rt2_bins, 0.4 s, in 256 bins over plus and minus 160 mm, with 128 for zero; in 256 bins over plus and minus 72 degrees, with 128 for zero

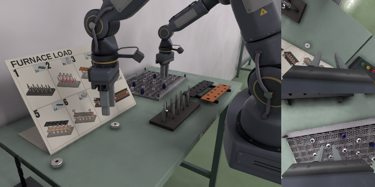R 555 -293 56, 0 0 -100, 9 100 0, 25. L 459 291 146, 0 0 -100, -40 92 0, 44. Base. Camera 100 716 418, 47 -79 -39, -86 -51 -1

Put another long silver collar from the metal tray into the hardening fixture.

0 128 129 120 128 128 128 197 128 128 128 128 128 128 153 128 128 128
